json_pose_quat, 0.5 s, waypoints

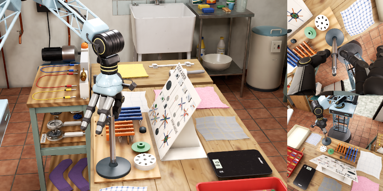R 575 -11 1039, 0 0 -100, -61 -80 0, 28, tips 0 -27 176, 30 123 158, 0 25 178, -30 124 157. Camera 499 -1281 1714, 14 90 -42, 99 -15 0
{"arm": {"position": [0.575, -0.011, 1.039], "rotation": [0.002, 0.948, -0.320, 0.001], "gripper": 0.028, "thumb": [0.000, -0.027, 0.176], "index": [0.030, 0.123, 0.158], "middle": [0.000, 0.025, 0.178], "ring": [-0.030, 0.124, 0.157]}}

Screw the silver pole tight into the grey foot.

{"arm": {"position": [0.574, -0.011, 1.039], "rotation": [0.003, 0.986, 0.165, 0.001], "thumb": [0.000, -0.026, 0.175], "index": [0.030, 0.125, 0.157], "middle": [0.000, 0.024, 0.178], "ring": [-0.030, 0.125, 0.157]}}
